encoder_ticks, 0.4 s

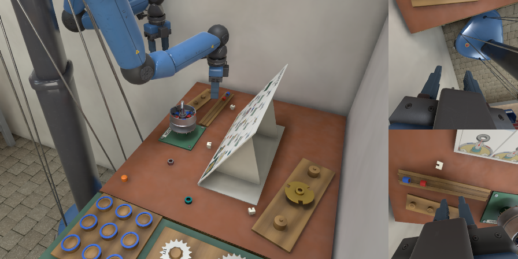R joints -30 9 90 -1 -100 45, 439 -11 83, 0 -1 -100, -25 -97 1, 24. L joints -12 -28 141 0 -113 -48, 251 180 175, 2 0 -100, -86 -50 -1, 49. Torso joints 840. Base. Camera 170 -992 704, 15 77 -62, 98 -18 1
1705,2153,3073,2039,914,2557,24,1912,1734,3654,2047,766,1503,49,840,0,0,2048

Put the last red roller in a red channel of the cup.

1687,2263,2863,2049,1016,2766,24,1912,1734,3653,2047,766,1502,49,840,0,0,2048
